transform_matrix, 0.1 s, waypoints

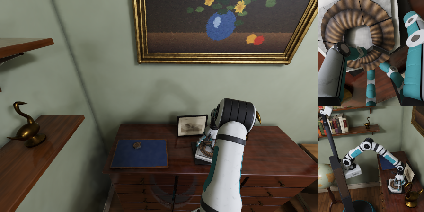R 518 -382 61, 0 0 -100, 93 -38 0, 35, tips 0 -26 146, 89 -29 145, 15 20 146, -15 20 146, -99 -32 140. Base. Camera 27 157 813, 78 -26 -56, -31 -95 0
matrix: 0.378 0.926 0.003 0.518 0.926 -0.378 0.002 -0.382 0.004 0.002 -1.000 0.061; gripper: 0.035; thumb: 0.000 -0.026 0.146; index: 0.089 -0.029 0.145; middle: 0.015 0.020 0.146; ring: -0.015 0.020 0.146; little: -0.099 -0.032 0.140
base: 0.000 0.000 0.000

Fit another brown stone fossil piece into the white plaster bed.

matrix: 0.372 0.928 0.004 0.513 0.928 -0.372 0.005 -0.380 0.006 0.002 -1.000 0.049; gripper: 0.021; thumb: 0.000 -0.017 0.142; index: 0.090 -0.029 0.145; middle: 0.011 0.012 0.143; ring: -0.011 0.014 0.143; little: -0.100 -0.033 0.140
base: 0.001 0.000 0.000
